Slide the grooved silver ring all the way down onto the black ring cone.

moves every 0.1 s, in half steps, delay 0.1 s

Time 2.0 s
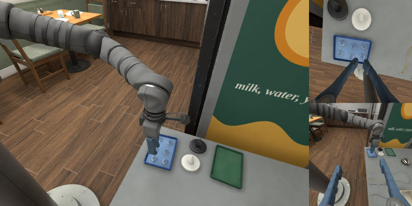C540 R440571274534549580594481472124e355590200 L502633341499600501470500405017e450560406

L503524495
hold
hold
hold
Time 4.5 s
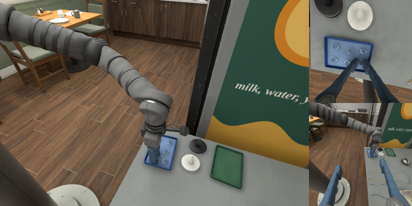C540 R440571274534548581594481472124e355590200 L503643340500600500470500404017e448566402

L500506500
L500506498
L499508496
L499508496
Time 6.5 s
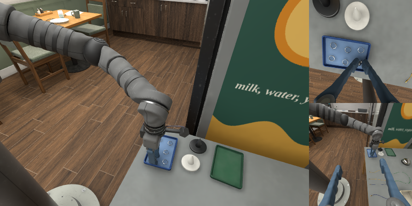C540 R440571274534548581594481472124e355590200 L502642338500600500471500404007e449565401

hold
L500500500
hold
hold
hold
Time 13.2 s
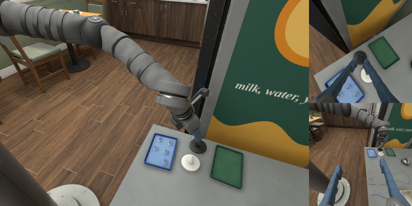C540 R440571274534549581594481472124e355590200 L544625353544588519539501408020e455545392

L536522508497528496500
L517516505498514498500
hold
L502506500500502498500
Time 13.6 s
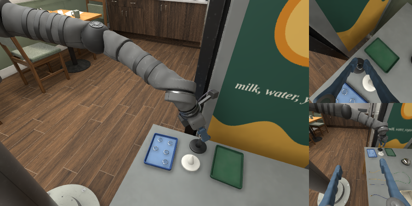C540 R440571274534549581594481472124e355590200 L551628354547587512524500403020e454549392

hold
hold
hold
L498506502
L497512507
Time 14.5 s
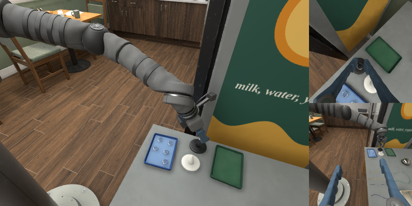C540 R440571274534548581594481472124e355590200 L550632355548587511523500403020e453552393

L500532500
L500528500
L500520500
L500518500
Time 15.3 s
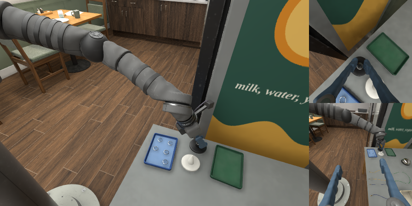C540 R440571274534548581594481472124e355590200 L550640355548587511523500403020e452556390

hold
L500500500
hold
hold
hold
L500500500500500500508
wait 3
L500496500
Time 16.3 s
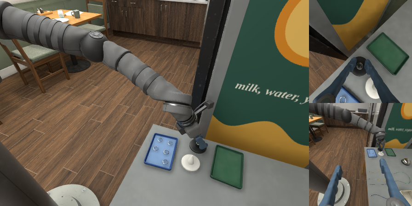C540 R440571274534548581594481472124e355590200 L550640355548587511523500403028e452556390

L500484500
L498464500500500500532
L492434499
L483412497
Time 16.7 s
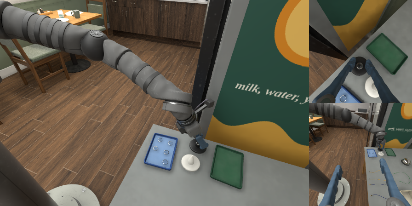C540 R440571274534548581594481472124e355590200 L550637355548587511523500403043e453555391

L475398494
L470402493
L468416493
L473436494
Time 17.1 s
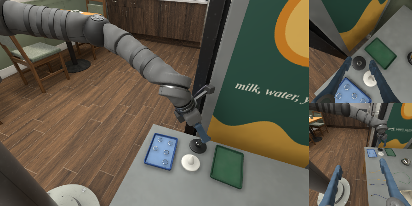C540 R440571274534548581594481472124e355590200 L547622354548587511523500403060e454544400

L483464497
L492484499
L498496498
hold
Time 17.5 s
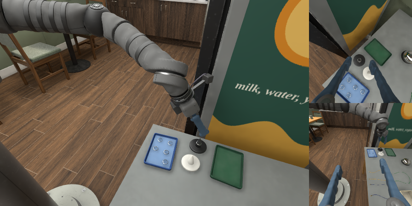C540 R440571274534548581594481472124e355590200 L543614354548587511523500403060e454539404

hold
hold
hold
hold
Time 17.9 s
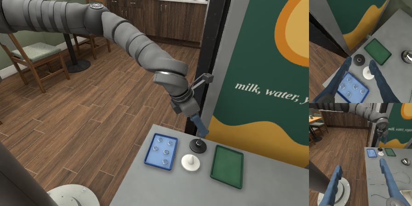C540 R440571274534548581594481472124e355590200 L543613354548587511523500403060e454539404

hold
hold
hold
hold
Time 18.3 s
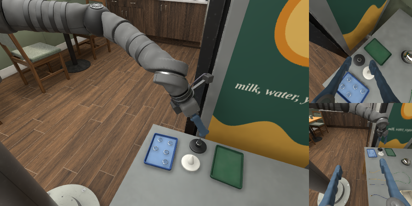C540 R440571274534548581594481472124e355590200 L543613354548587511523500403060e454539404

done
